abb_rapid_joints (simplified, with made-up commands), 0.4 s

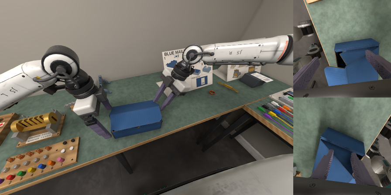R joints 114 53 -119 108 -63 60 -59, 446 -164 972, 2 39 -92, -97 -21 -11, 48. L joints 81 31 -71 110 -91 99 -14, 406 77 985, 0 -12 -99, 100 -3 0, 127. Torso joints 372. Base. Head -15 45. Camera 148 -20 1344, 68 -18 -71, -26 -97 0
T_ROB_R: MoveAbsJ [114.4,53.0,-118.6,107.9,-63.0,59.8,-59.1], v10, fine, tool0;
T_ROB_R: g_MoveTo 47.7;
T_ROB_L: MoveAbsJ [81.1,31.1,-71.1,109.9,-90.8,99.2,-14.4], v10, fine, tool0;
T_ROB_L: g_MoveTo 127.2;
Set_torso [372.2];
Set_base [0.0,0.0,0.0];
Set_head [-15.0,45.1];

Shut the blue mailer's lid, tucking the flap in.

T_ROB_R: MoveAbsJ [114.3,52.6,-118.6,107.7,-62.9,60.0,-59.1], v10, fine, tool0;
T_ROB_R: g_MoveTo 47.2;
T_ROB_L: MoveAbsJ [82.0,18.3,-73.6,100.2,-92.2,98.4,-11.2], v200, fine, tool0;
T_ROB_L: g_MoveTo 118.7;
Set_base [-0.1,0.0,0.0];
